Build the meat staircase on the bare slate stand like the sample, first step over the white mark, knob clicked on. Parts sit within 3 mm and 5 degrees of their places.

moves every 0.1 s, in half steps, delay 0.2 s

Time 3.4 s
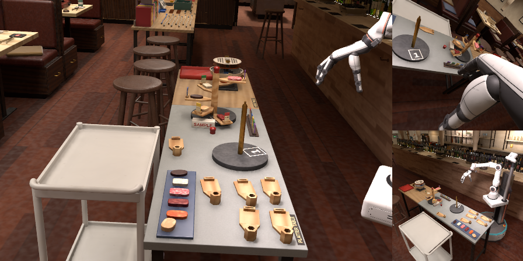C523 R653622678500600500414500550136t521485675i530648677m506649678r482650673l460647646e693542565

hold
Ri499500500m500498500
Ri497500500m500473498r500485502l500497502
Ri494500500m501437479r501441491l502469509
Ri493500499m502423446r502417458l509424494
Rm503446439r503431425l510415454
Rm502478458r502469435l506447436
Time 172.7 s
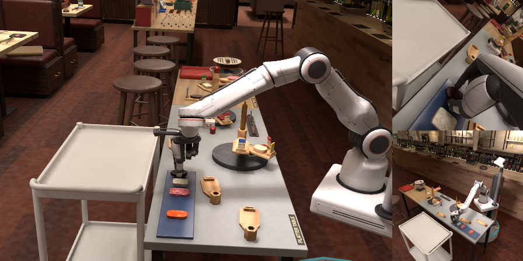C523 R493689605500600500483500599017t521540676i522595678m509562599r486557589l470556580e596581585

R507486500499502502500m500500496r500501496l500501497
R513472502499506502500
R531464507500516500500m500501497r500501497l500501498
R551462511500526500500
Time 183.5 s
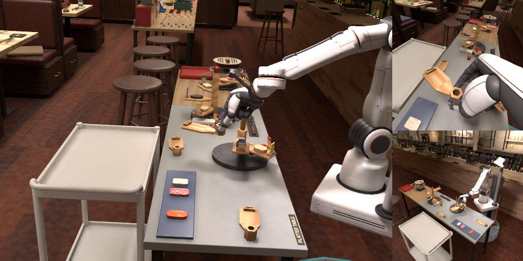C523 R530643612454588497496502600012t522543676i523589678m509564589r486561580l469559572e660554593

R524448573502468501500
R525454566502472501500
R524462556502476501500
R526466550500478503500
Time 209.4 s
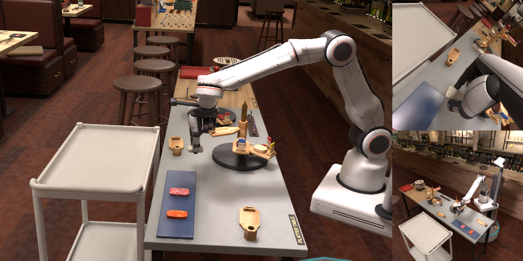C523 R508662609499600499486501599018t522538677i522592678m509563591r486561581l469558574e616565588

R540412555503486500500
R541412553502486501500
R543412554500488500500
R544422553501488498500
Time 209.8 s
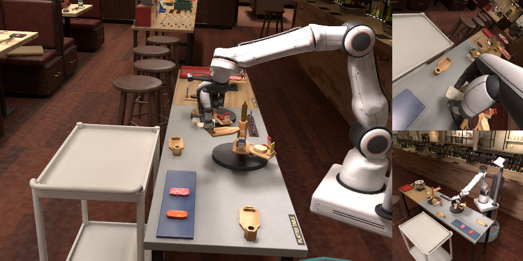C523 R516644622500600499475501597018t522538677i522592678m509563591r486561581l469558574e631559593

R547434552503488500500
R546468547502488501500
R539506539500492500500
R528550529501494498500
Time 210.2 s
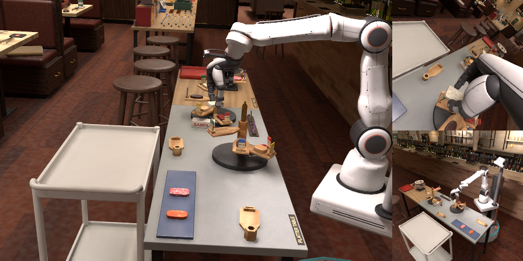C523 R526627633500600500466500594018t522538677i522592678m509563591r486561581l469558574e645555594

R521582522500496500500
R515598513
R510594507502500501500
R504572501
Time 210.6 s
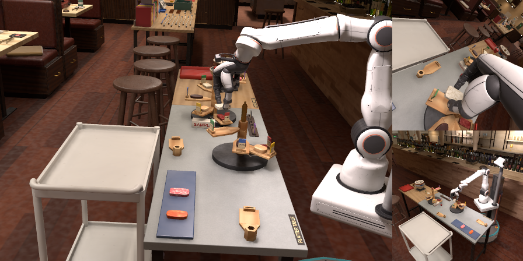C523 R532636640500600499460501592018t522538677i522592678m509563591r486561581l469558574e650555594

R503548500
R503522500
hold
hold
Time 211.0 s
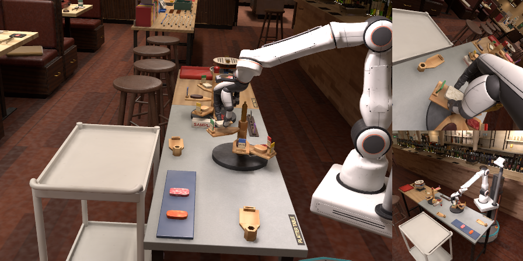C523 R533653641500600500460500592018t522538677i522592678m509563591r486561581l469558574e647555595

hold
R500506500501500498500
R500514500502498497500
R500516500
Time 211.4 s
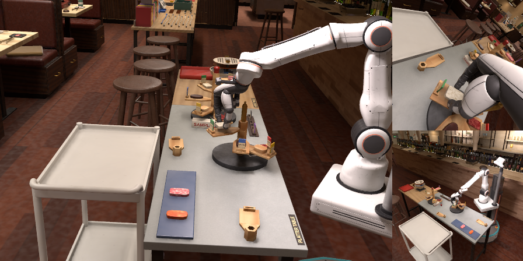C523 R533654641500600500460500592018t522538677i522592678m509563591r486561581l469558574e647555595

R502512501501500498500t501505499i500496499
R502508501t500502500i500499500
Rt500499500i500501500
R503500500t500499500i500501500
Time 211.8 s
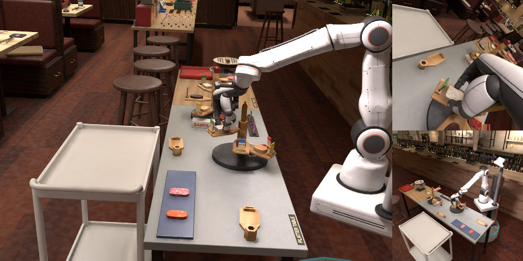C523 R533657641502600501459500591018t522538677i522592678m509563591r486561581l469558574e645555595

Rt500498500i500502500
Rt500498500i500502500
Rt500494500i500507500m500499502r500499502l500499502
Rt500496500i500505500m500497505r500498506l500500504
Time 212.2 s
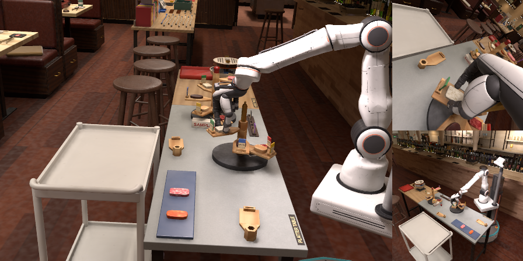C523 R533657641502600501460499591021t522536677i522595679m509563591r486561581l469558574e645555595

Rt500499500m500497506r500499505l500500505
R502494501t500501500m500500509r500500505l500500504
R502476501i500500499m500501508r500501504
R501454498m500502505r500500503l500500502
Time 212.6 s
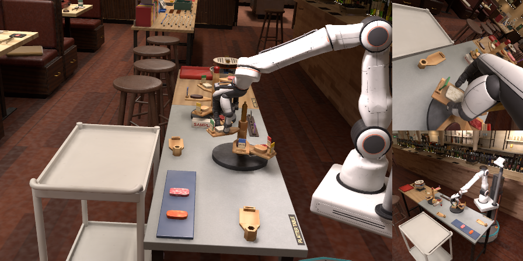C523 R533657641502600501460500591026t521532677i522600679m509560597r486559587l469558579e645555595

R501434488m500500503r500500503l500500502
R498426474499498502500m500500502r500499502
R497446452498494503500m500500502r500499502l501499501
R496472429495492507500l501499501
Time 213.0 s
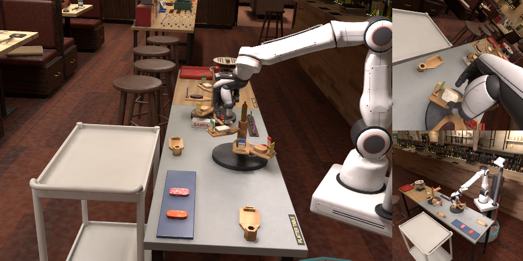C523 R533646639501600501460499591026t522533677i522601678m509561604r486559591l468558582e648555595

R501500411496490509500r500499502
R506518401496488509500l501499501
R509528399493486510500r500499501
R513534402490486510500l501499501
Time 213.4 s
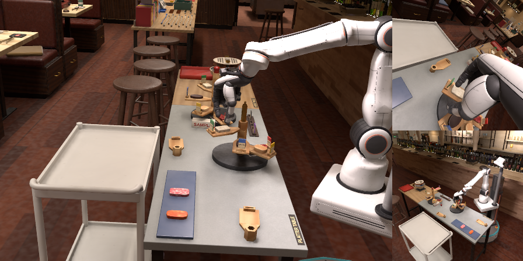C523 R532642622496600499454498589027t522533677i522601678m509561605r486558593l469557583e654554593

R516536404490486510500l500499501
R519536403489484512500
R522536403489484512500
R526536403488484511500
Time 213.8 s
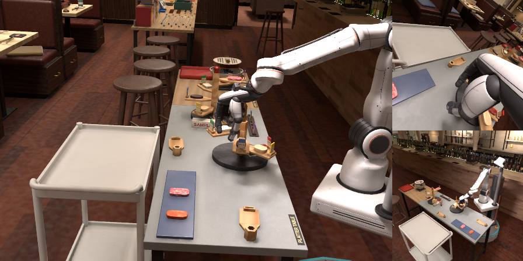C523 R534650600488599494445498583027t522533677i522601678m509561605r486557594l470555584e661554593

R526534403488484511500
R528532405488484511500
R529530403487484508500
R530530404487484508500
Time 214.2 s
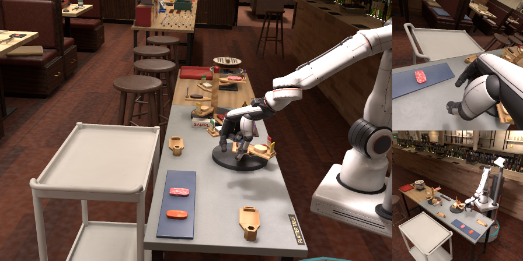C523 R539657578480597486435498576027t522533677i522601678m509561605r486557594l469555584e666555595

R529532403487484508500
R528530405487484508500
R527532402487484508500
R524534402488486506500
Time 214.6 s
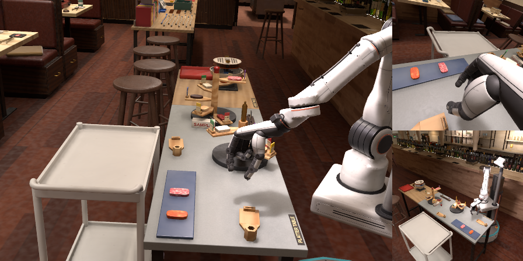C523 R545663557476594476427499569027t522533677i522601678m509561605r486557594l469555584e666555597

R520534404489488505500
R520536402489488505500
R518538408491488506500
R514538417492490504500
